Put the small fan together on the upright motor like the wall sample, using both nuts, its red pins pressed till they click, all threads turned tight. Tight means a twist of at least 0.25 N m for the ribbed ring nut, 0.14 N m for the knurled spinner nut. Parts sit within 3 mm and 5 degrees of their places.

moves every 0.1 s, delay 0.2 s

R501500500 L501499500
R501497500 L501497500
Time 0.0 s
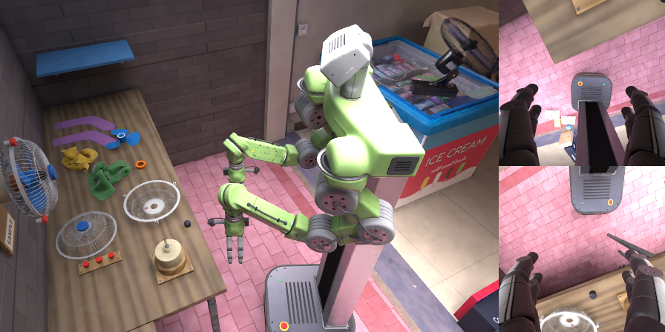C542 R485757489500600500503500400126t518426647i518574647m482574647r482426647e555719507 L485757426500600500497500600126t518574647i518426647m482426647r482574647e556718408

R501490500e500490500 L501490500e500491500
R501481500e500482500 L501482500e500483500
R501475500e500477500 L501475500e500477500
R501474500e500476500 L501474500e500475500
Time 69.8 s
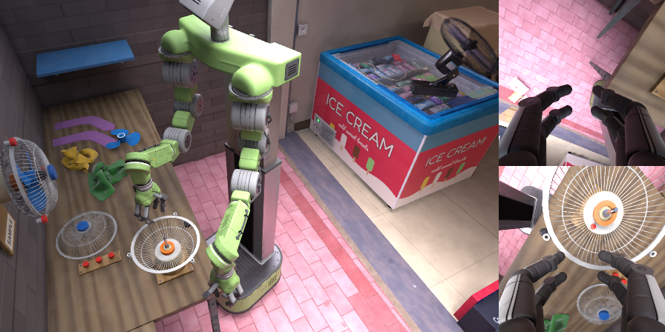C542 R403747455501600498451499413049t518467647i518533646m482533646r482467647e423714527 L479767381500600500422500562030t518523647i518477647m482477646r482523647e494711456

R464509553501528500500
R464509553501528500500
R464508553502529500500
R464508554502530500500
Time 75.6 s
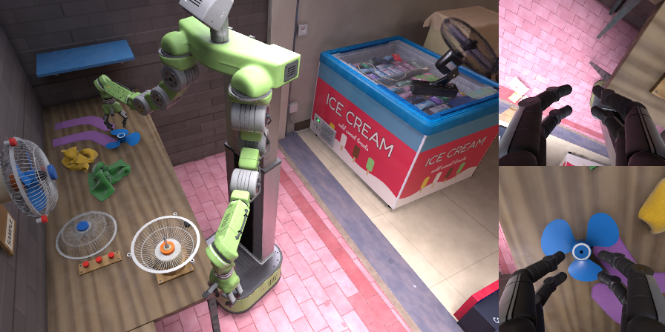C542 R313771627500600500407500462049t518467647i518533646m482533646r482467647e377709585 L479767381500600500422500562030t518523647i518477647m482477646r482523647e494711456

R502523500
R501530500
R501531501
R501528500501501501500
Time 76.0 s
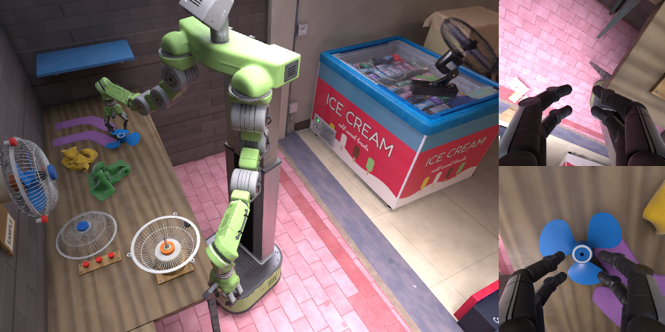C542 R313780627500600500407500463049t518467647i518533646m482533646r482467647e377709585 L479767381500600500422500562030t518523647i518477647m482477646r482523647e494711456

R502521500
R502512500
hold
hold
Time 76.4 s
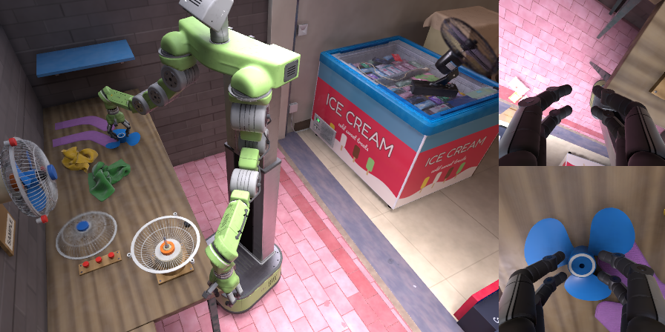C542 R313789627500600500407500463049t518467647i518533646m482533646r482467647e376708586 L479767381500600500422500562030t518523647i518477647m482477646r482523647e494711456

Rt500504500i500498500m500497500r500503500
Rt500509500i500492500m500492500r500509500
Rt500513500i500489500m500488500r500512500
Rt500513500i500489500m500488500r500512500
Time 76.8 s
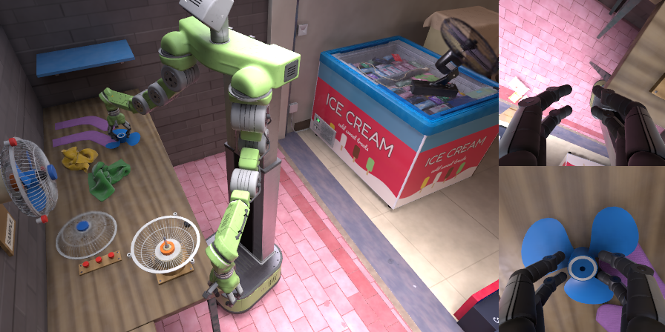C542 R313789627500600501407500463043t518471647i518530646m482530646r482470647e376708586 L479767381500600500422500562030t518523647i518477647m482477646r482523647e494711456

Rt500506500i500489500m500488500r500512500
Rt500503499i500497499m500497499r500503499
Rt500508496i500490496m500490496r500510496
Rt500514494i500484493m500483493r500517492
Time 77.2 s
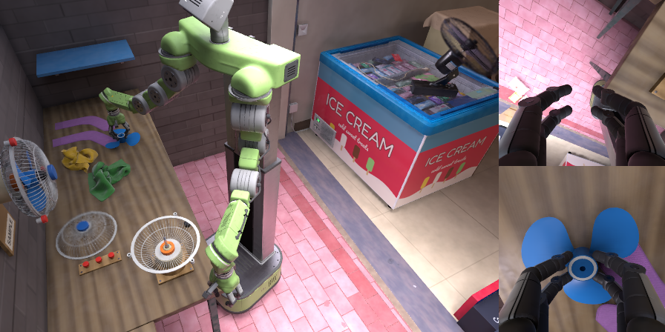C542 R313789627500600501407500463028t518479648i518523647m482522648r482479648e376708586 L479767381500600500422500562030t518523647i518477647m482477646r482523647e494711456

Rt500511496i500487496m500486495r500514495
Ri500487496r500512496
Rt499509497
hold
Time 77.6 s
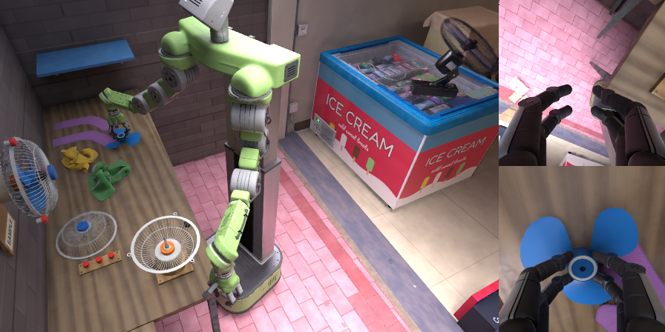C542 R313789627500600501407500463026t519481646i518523646m482522646r482480646e376708586 L479767381500600500422500562030t518523647i518477647m482477646r482523647e494711456

hold
R502486496500498500500
R503474489500495500500
R506469472500490500500t500510496i500486495m500485495r500512496
R510470455500487500500t500512496i500484494m500483494r500514495
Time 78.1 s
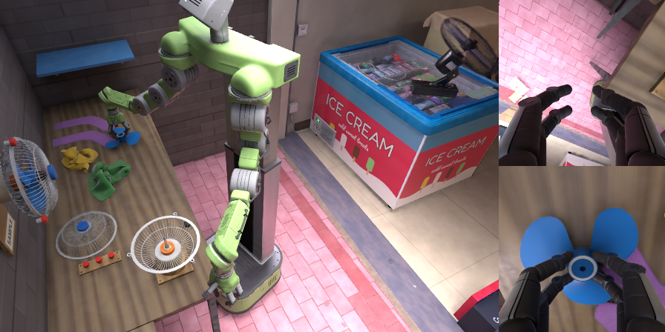C542 R313784625500600501408500460026t519481646i518523646m482522646r482480646e378711584 L479767382500600500422500562030t518523647i518477647m482477646r482523647e494711456

R511473445500486499500t499513495i500482493m500481493r500516494
R511476442499486499500i500481493r500517494
R511479442499486499500
R511480442499486499500
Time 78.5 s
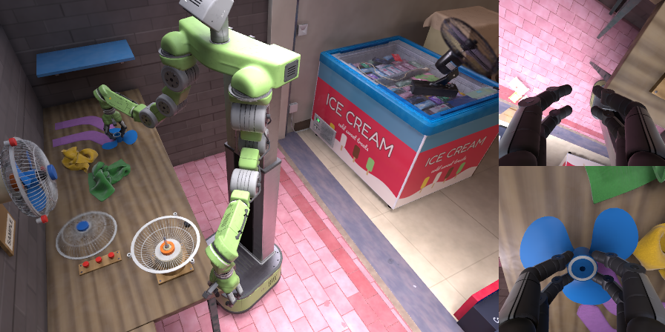C542 R317773604499600501418500443025t519481646i518522646m482521646r482480646e386720571 L479767381500600500422500562030t518523647i518477647m482477646r482523647e494711456

R510481440499486499500
R510483440499486500500
R510485440499486500500
R510485439499485499500
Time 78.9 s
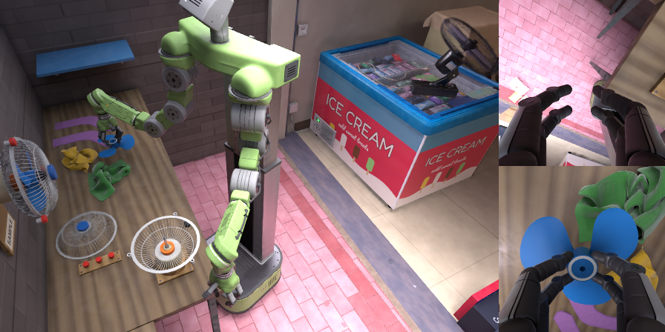C542 R321766580499600501430500428025t519481646i518522646m482521646r482480646e393724560 L479767381500600500422500562030t518523647i518477647m482477646r482523647e494711456

R511487439500485499500
R511488439500485499500
R512490439499485499500
R513491439499485500500
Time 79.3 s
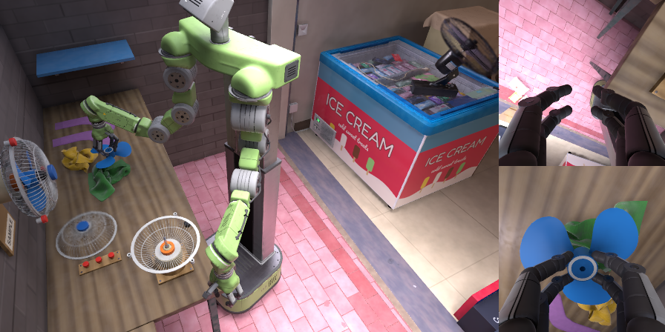C542 R325760555500600501447501415025t519481646i518522646m482521646r482480646e398724551 L479767381500600500422500562030t518523647i518477647m482477646r482523647e494711456

R516492440499484500500
R518492441499484500500
R520493441499483499500
R522493442499483499500
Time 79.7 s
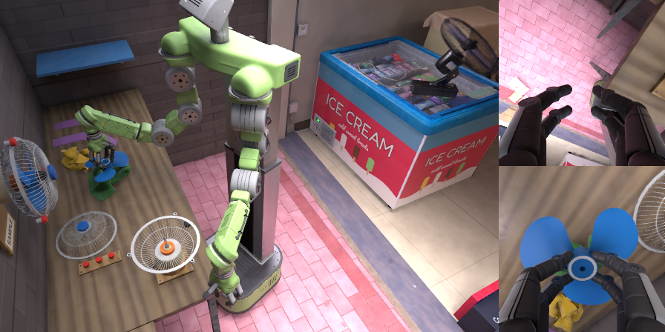C542 R333757526499600501470501404025t519481646i518522646m482521646r482480646e402722544 L479767381500600500422500562030t518523647i518477647m482477646r482523647e494711456

R525494443499483500500
R527493445499484500500
R530492447499484500500
R532491448499484499500
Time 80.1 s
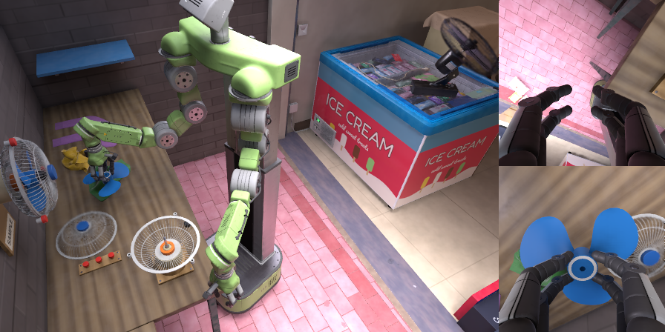C542 R342754505499600501492501400025t519481646i518522646m482521646r482480646e406720538 L479768381500600500422500562030t518523647i518477647m482477646r482523647e494711456

R534490450499484499500
R536489451499484500500
R538488453499484500500
R540487454499484499500
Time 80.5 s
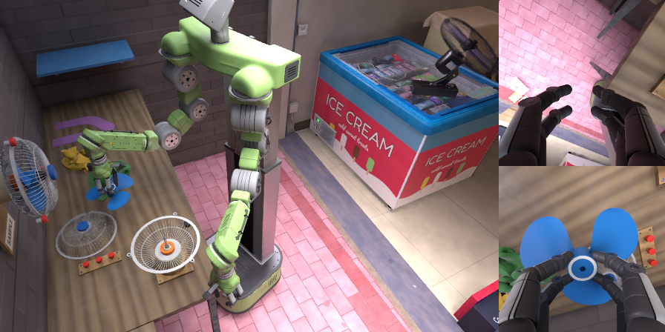C542 R358750481499600501518501402025t519481646i518522646m482521646r482480646e410716532 L479768381500600500422500562030t518523647i518477647m482477646r482523647e494711456

R542487456499485499500i501481493m501481492r501517494
R543487458499485500500
R544487459499485500500
R545487460499485499500
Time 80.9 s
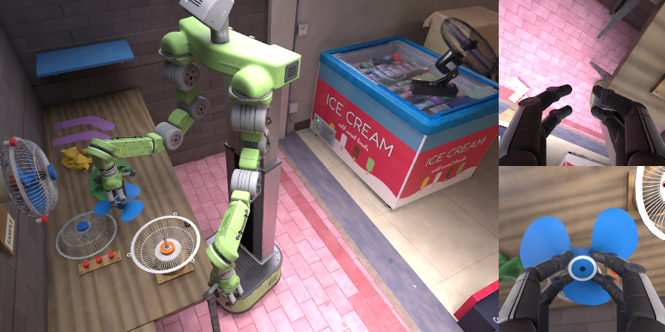C542 R376745462499600500540501408025t519481646i518522646m482521646r482480646e413711525 L479768381500600500422500562030t518523647i518477647m482477646r482523647e494711456

R546488462500486499500
R547489464500486499500
R549490464499486500500
R549492465499486500500
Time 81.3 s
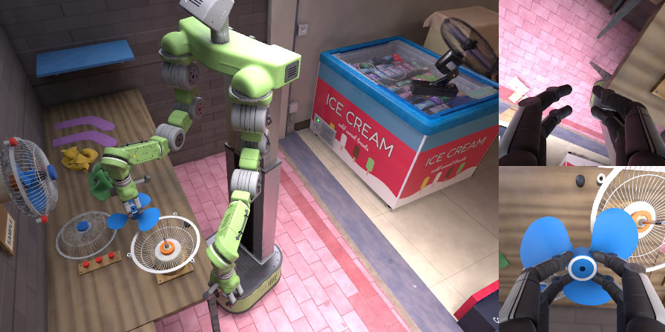C542 R396741446499600501558501418025t519481646i518522646m482521646r482480646e418706515 L479768381500600500422500562030t518523647i518477647m482477646r482523647e494711456

R548496466499487499500
R545498467499487499500
R536500474499490499500i501481493m501481493r501517494
R525500482499493499500
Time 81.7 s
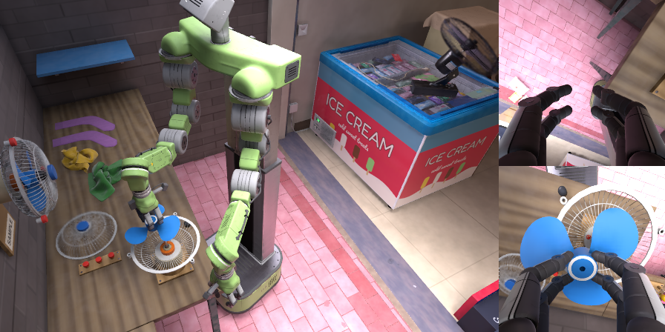C542 R414739433499600501571501430025t519481646i518522646m482521646r482480646e424704504 L479768381500600500422500562030t518523647i518477647m482477646r482523647e494711456

R512500492
R503499499499499500500
hold
Ri501481493m501481493r501517494
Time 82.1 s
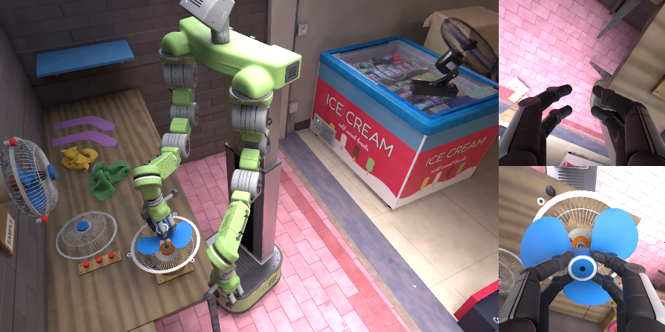C542 R421740428500600500575501434025t519481646i518522646m482521646r482480646e426704500 L479768381500600500422500562030t518523647i518477647m482477646r482523647e494711457

Ri501481493m501481493r501517494
Ri501481493m501481493r501517494
Ri501481493m501481493r501517494
R500499501i501481493m501481493r501517494
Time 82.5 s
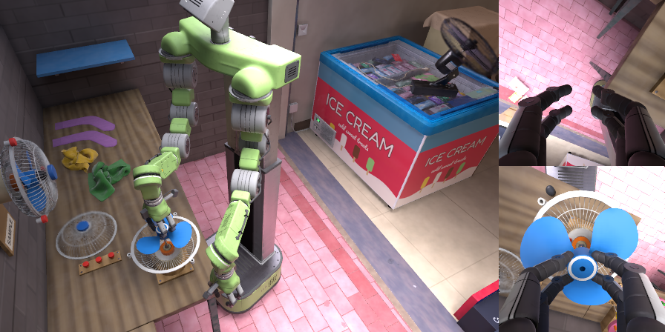C542 R421740428500600500575500434025t519481646i518522646m482521646r482480646e426704500 L479768381500600500422500562030t518523647i518477647m482477646r482523647e494711456

R500501502i501481493m501481493r501517494
R499511503i501481493m501481493r501517494
R497523504499499500500i501481493m501481493r501517494e499514506
R497532504i501481493m501481493r501517494
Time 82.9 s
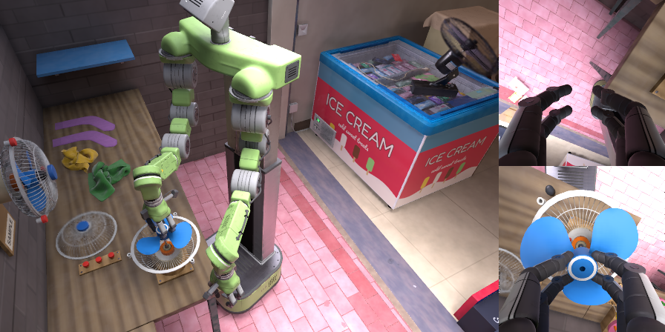C542 R421742428500600500575500434025t519481646i518522646m482521646r482480646e426705500 L479768381500600500422500562030t518523647i518477647m482477646r482523647e494711457

R499535503i501481493m501481493r501517494
R500530502i501481493m501481493r502517494
R500521501i502481493m502481493r502516494
R500510501i502481493m502481493r502516494
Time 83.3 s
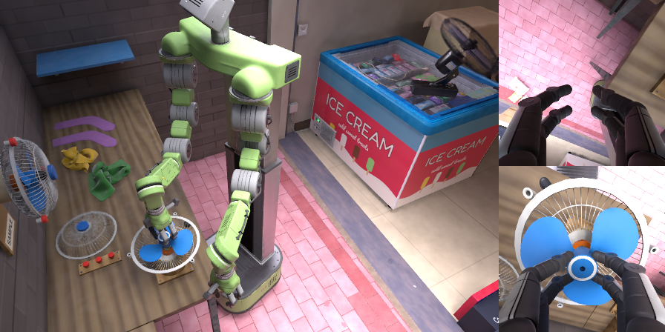C542 R420757429500600500576500435025t519481646i518522646m482521646r482480646e426713503 L479768381500600500422500562030t518523647i518477647m482477646r482523647e494711457

R500502502i502481493m502481493r502516494
R500502502500500500500i502481493m502481493r502517494
Ri502481493m502481493r502516494
Rt499510496i501486495m501486495r501513496
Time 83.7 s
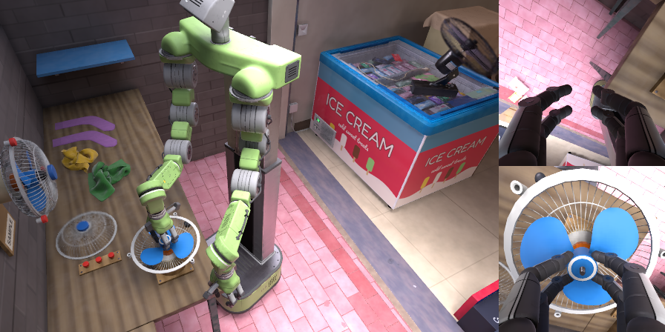C542 R420758428500600499576499435025t519481646i518522646m482521646r482480646e426714503 L479767381500600500422500562030t518523647i518477647m482477646r482523647e494711456

Rt500503499i500495499m500495499r500504499
Rt500499500i500501500m500501500r500499500
Rt500499500m500501500r500499500
Rt500499500i500502500m500502500r500499500
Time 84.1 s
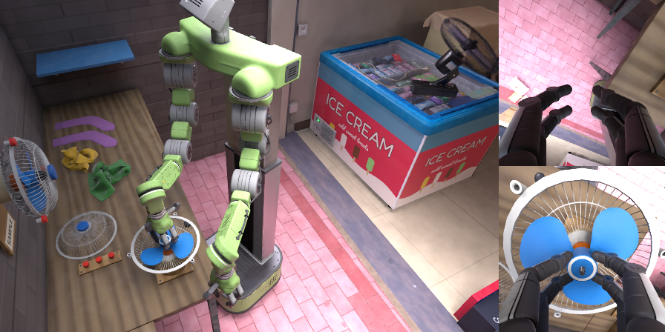C542 R420758428500600499576499435027t519479646i518523646m482522646r482479646e426714503 L479768381500600500422500562030t518523647i518477647m482477646r482523647e494711456

Rt500498500i500502500m500502500r500498500
Rt500493500i500506501m500506500r500494500
Rt499492500i500508501m500507500r500493500
Rt499495500i500508501
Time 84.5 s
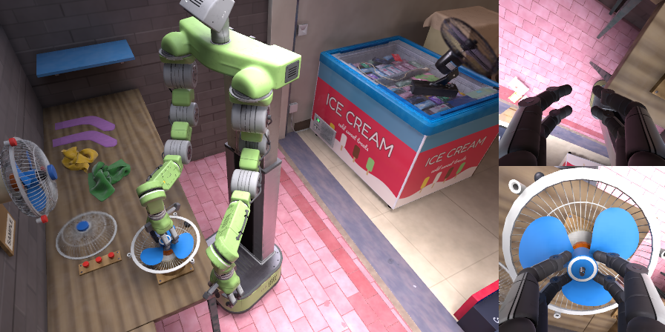C542 R420758428500600500576500435037t519474647i518527646m482526646r482475646e426715503 L479768381500600500422500562030t518523647i518477647m482477646r482523647e494711456

Ri500504500m500501500r500498500
Ri500499500
Ri500497500
Ri500497500
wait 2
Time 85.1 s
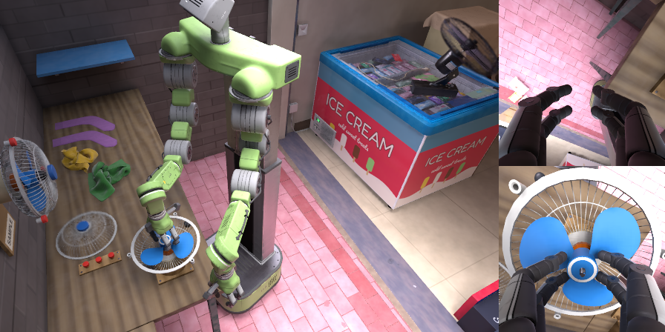C542 R420758428500600500576500435043t518471647i518530646m482529646r482471646e426715503 L479768381500600500422500562030t518523647i518477647m482477646r482523647e494711457

hold
R500499502
R499499503
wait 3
R500487502
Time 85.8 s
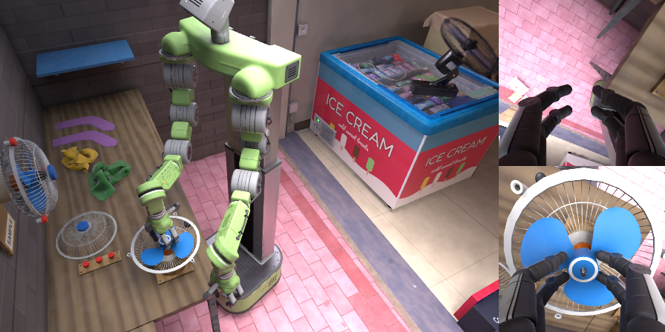C542 R420758429500600500576500435043t518471647i518530646m482529646r482471646e426715504 L479768381500600500422500562030t518523647i518477647m482477646r482523647e494711456

R501476503500497500500
R505475511500482500500t500504499i500494499m500494499r500506499
R509483521500466500500t500501500i500498500m500499500r500501500
R514489532500456500500t500505499i500493499m500493499r500507499
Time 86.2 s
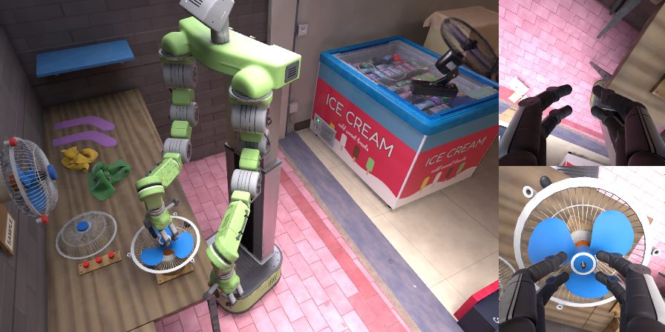C542 R420751430500600499582500443041t518472646i518528646m482528646r482472646e426711504 L479768381500600501422500562030t518523647i518477647m482477646r482523647e494711456

R517492539500452500500t500499501i500502501m500502501r500498501
R519496544501450500500
R519499545501450500500
R518503544501450500500r500498500
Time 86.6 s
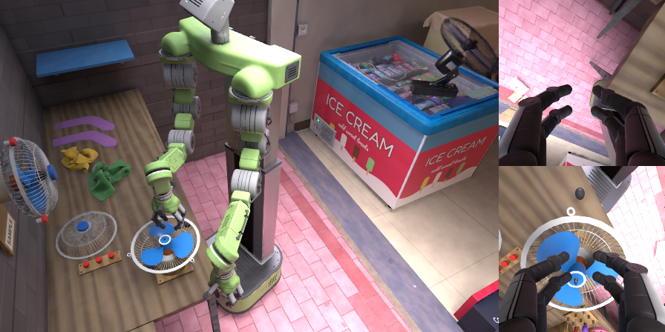C542 R428748448500600499599500516039t518473647i518527647m482527647r482473647e429710519 L479767381500600501422500562030t518523647i518477647m482477646r482523647e494711456

R518506543501450500500
R517512542501450500500e502495543 Le500501500
R514518541501450500500
R509525537501451500500
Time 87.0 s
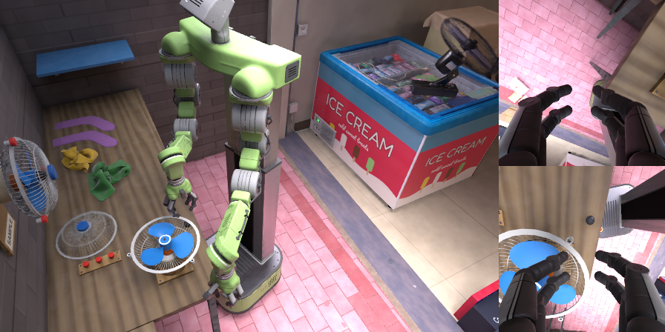C542 R435751465500600500563500578040t518472647i518528647m482528647r482472647e431709537 L479767381500600500422500562030t518523647i518477647m482477646r482523647e494711456

R504531532500451500500
R497537523500452500500
R492540517500454500500
R491534510500464500500
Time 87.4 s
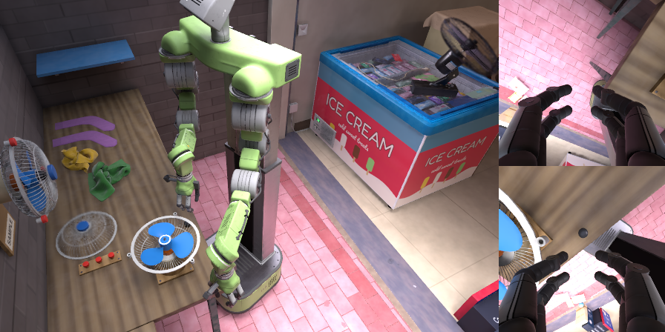C542 R435765477500600500497500600040t518472647i518528647m482528647r482472647e430711552 L479767381500600500422500562030t518523647i518477647m482477646r482523647e494711456

R492524506500475500500
R495512503500487500500
hold
hold
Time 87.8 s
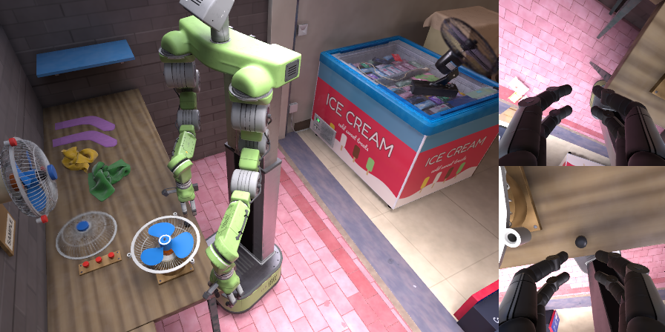C542 R432774479500600501466499594040t518472647i518528647m482528647r482472647e430713555 L479768381500600500422500562030t518523647i518477647m482477646r482523647e494711456

hold
R501509501
R502520501499500500500
R502528501
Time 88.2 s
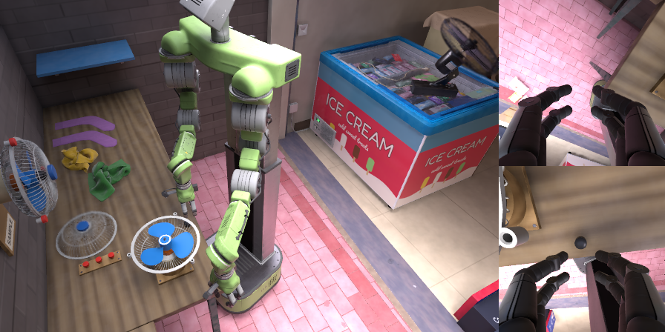C542 R433775479500600501466499594040t518472647i518528647m482528647r482472647e430713555 L479768381500600500422500562030t518523647i518477647m482477646r482523647e494711456

R502531501
R502530501
R501526501
R500521501
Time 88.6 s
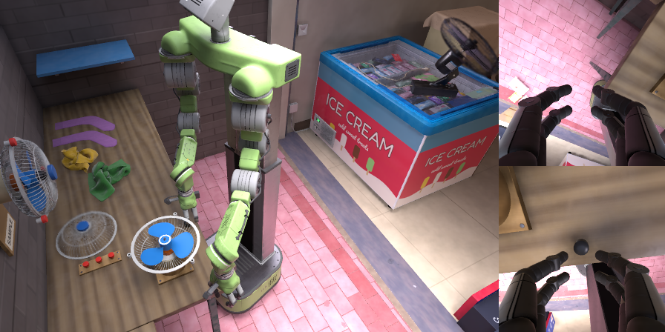C542 R433789479500600500466500594040t518472647i518528647m482528647r482472647e430718555 L479768381500600500422500562030t518523647i518477647m482477646r482523647e494711456

R500518501
R500510501
hold
hold
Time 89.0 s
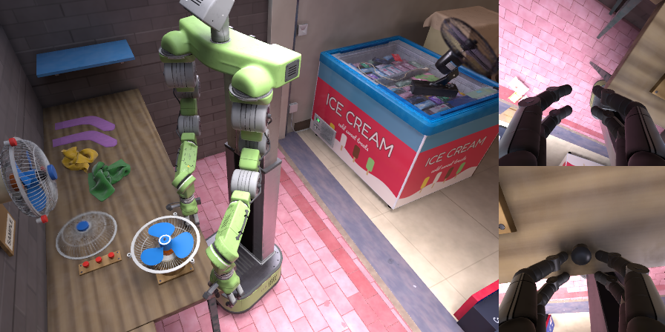C542 R433795479500600500466500594040t518472647i518529647m482528647r482472647e430720554 L479768381500600500422500562030t518523647i518477647m482477646r482523647e494711456

Rt500504500i500497500m500497500r500503500
Rt500510500i500491500m500491500r500508500
Rt500513500i500487500m500488500r500512500
Rt500506500i500487500m500489500r500511500
Rt500501500i500500499m500494500r500505500
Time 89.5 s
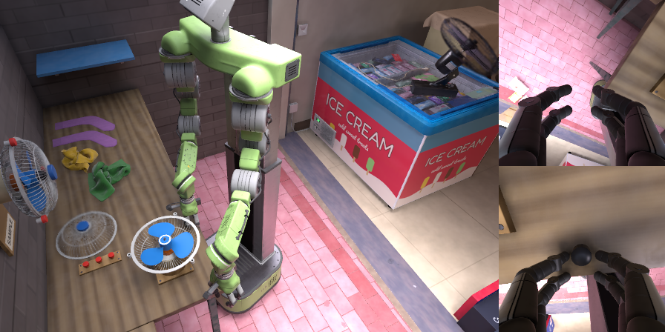C542 R433795479500600500466500594030t518479647i518525647m482523647r482477647e430720555 L479768381500600500422500562030t518523647i518477647m482477646r482523647e494711456

Rt500506498i500494498m500497499r500503499
Rt500513495i500486495m500490495r500510495
Rt500518493i500476492m500482492r500518492
Rt500519492i500473489m500481491r500519491
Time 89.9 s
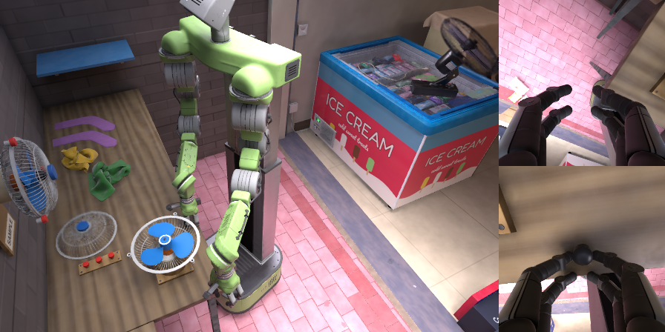C542 R433795478500600500466500594026t518481647i518523647m482515646r482485646e430720555 L479768381500600500422500562030t518523647i518477647m482477646r482523647e494711456

Rm500488494r500512494
Rr500510495
hold
hold
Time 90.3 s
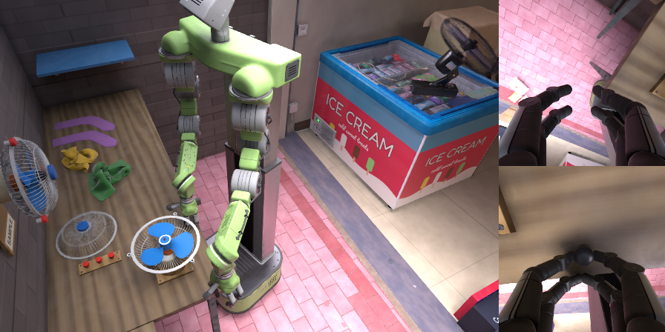C542 R433795479500600500466500594023t518483647i518522647m482505642r482494642e430720555 L479768381500600500422500562030t518523647i518477647m482477646r482523647e494711456

R501488501
R501475501500498500500
R502460499500489500500
R504452498500478500500
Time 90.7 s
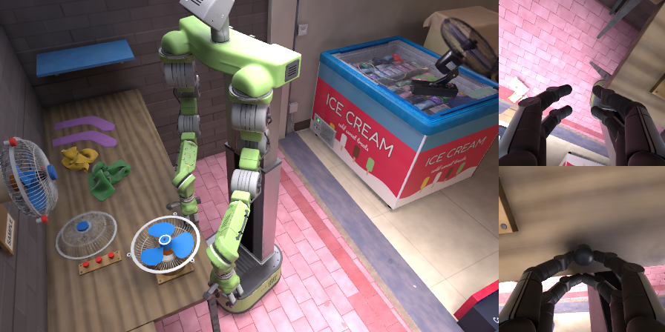C542 R433790479500600500465500594023t518483647i518522647m482505642r482494642e430719555 L479768381500600500422500562030t518523647i518477647m482477646r482523647e494711456

R505445494500473500500
R504443490500472500500
R501444483501472500500e501485477
R497447476501472500500e502488468 Le500502500
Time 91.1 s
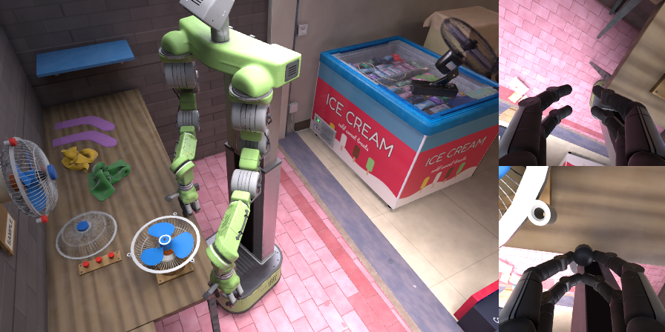C542 R435766475500600499431501573023t518483647i518522647m482505642r482494642e430711553 L479767381500600500422500562030t518523647i518477647m482477646r482523647e494711456

R491455465500471500500e501489458
R486465457500470500500
R482479452500470500500
R478487449500471500500
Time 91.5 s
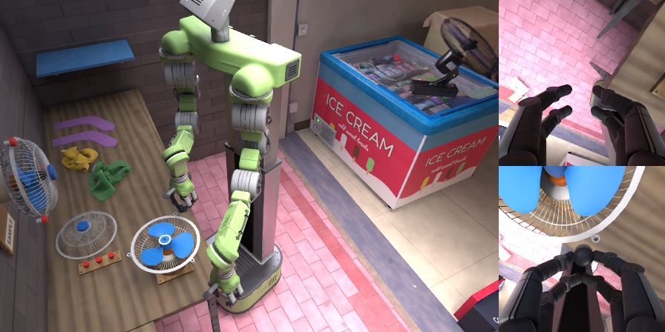C542 R432750462500600500410500543023t518483647i518522647m482505642r482494642e430706537 L479767381500600500422500562030t518523647i518477647m482477646r482523647e494712456

R477492449500473500500
R478493451499475500500
R483496462498480500500
R488498474498487501500
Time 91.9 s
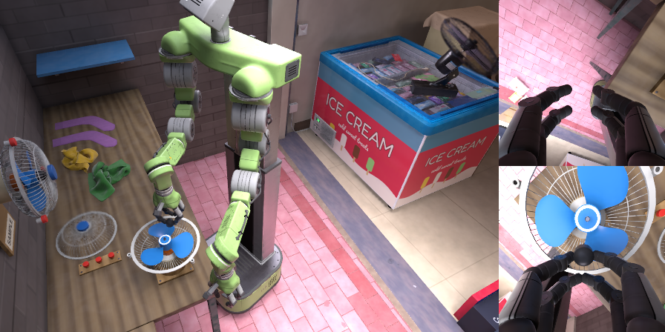C542 R423746440501600502400501505023t518483647i518522647m482505642r482494642e428698515 L479768381500600500422500562030t518523647i518477647m482477646r482523647e494712456

R494499488499493501500
hold
R500500502499500500500
hold
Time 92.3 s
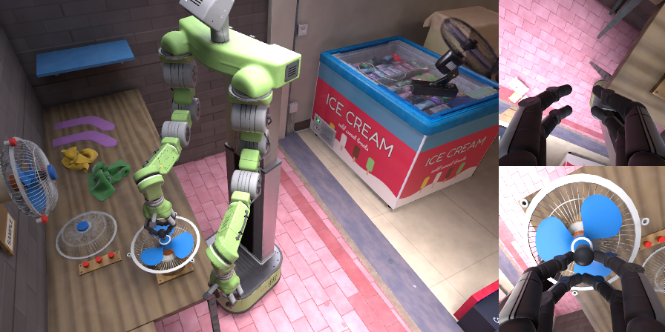C542 R420745433500600501400500492023t518483647i518522647m482505642r482494642e426695508 L479768381500600500422500562030t518523647i518477647m482477646r482523647e494712457

R500500501499500500500
hold
hold
hold
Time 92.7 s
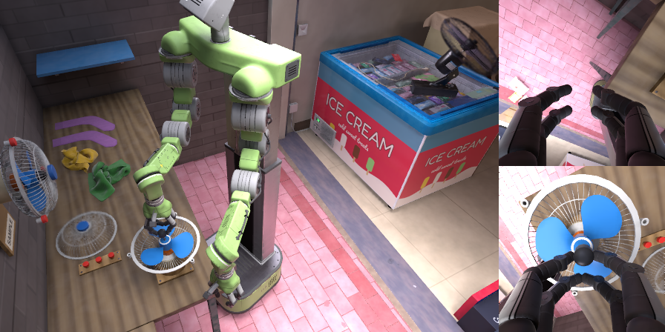C542 R420745433500600500400500492023t518483647i518522647m482505642r482494642e426696509 L479768381500600500422500562030t518523647i518477647m482477646r482523647e494712456

R502508503
R503516504
R502518504
R500513501
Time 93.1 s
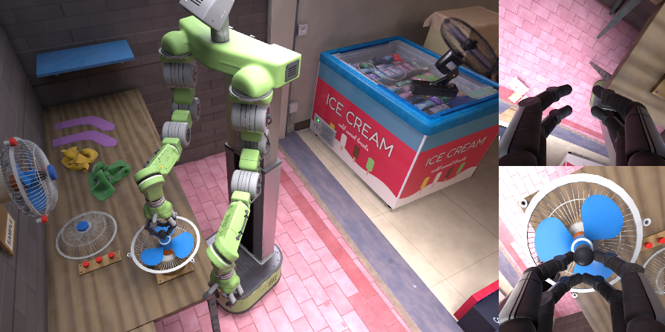C542 R421749433500600500400500492023t518483647i518522647m482505642r482494642e427698509 L479768381500600500422500562030t518523647i518477647m482477646r482523647e494712456

R500508501
hold
hold
R504500501500523500500
